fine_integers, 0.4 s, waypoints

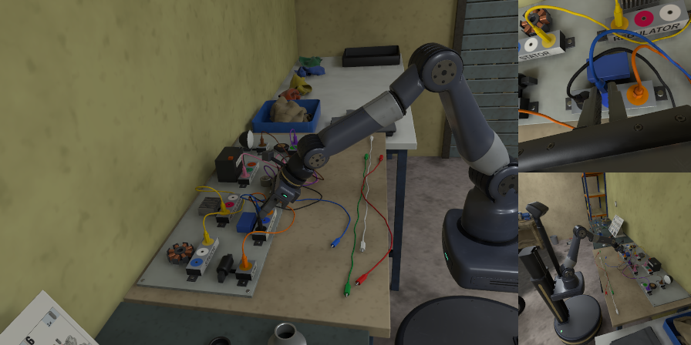R 663 171 60, 63 10 -77, 14 -99 -2, 12. Base. Camera 372 1089 684, 26 -85 -46, -96 -24 -11
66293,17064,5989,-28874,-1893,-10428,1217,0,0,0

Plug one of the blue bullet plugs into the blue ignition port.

64504,17361,6020,-28870,-1901,-10435,25,13,-23,6
